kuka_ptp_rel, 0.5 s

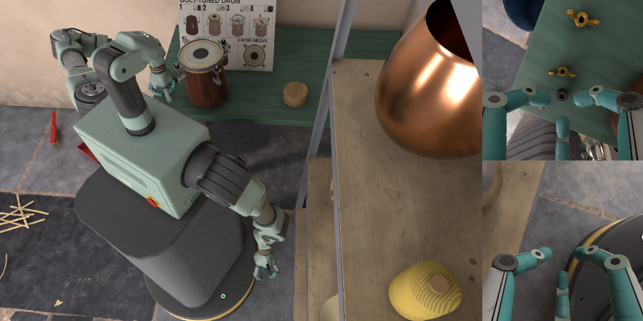R joints 17 19 -108 37 -134 46 116, 88 -314 333, -34 -25 -91, -28 95 -15, 36, tips 0 -26 146, 22 13 147, -22 13 147. L joints 75 70 -97 115 -130 87 19, 387 375 794, -1 0 -100, 100 -5 -1, 34, tips 0 25 132, 22 -12 132, -21 -12 132. Torso joints 339. Base. Camera -224 -478 1839, 42 33 -85, 56 -83 -4

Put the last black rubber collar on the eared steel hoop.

R: GRIP(35.8)
L: PTP_REL {A1 -1.22, A2 -0.51, A3 -0.34, A4 -0.75, A5 -0.41, A6 -1.58, A7 -0.65}
L: GRIP(31.0)
L: SET_thumb({thumb_x 0.0, thumb_y -2.8, thumb_z 0.0})
L: SET_index({index_x -2.7, index_y 1.6, index_z 0.0})
L: SET_middle({middle_x 3.5, middle_y 2.0, middle_z 0.0})
